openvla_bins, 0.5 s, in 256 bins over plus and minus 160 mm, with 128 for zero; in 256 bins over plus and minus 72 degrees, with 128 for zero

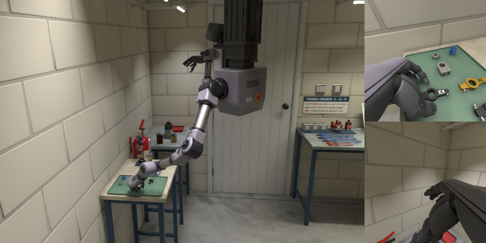R 45 -410 2165, -66 72 21, -43 -59 68, 96, tips 15 -12 123, 26 105 124, 5 106 125, -16 106 122, -40 102 103. L -277 405 1764, 12 72 69, 99 -10 -6, 28, tips 15 -17 124, 23 -75 125, 5 -44 74, -11 -40 66, -27 -38 60. Base. Camera 912, -2 -96 -28

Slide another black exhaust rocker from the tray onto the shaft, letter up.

128 128 128 128 128 128 255 128 128 128 128 128 128 128 128 128 128 128 128 128 128 128 128 134 133 128 128 128 26 128 122 128 127 135 127 128 128 128 128 128 128 128 128 128 128 128 128
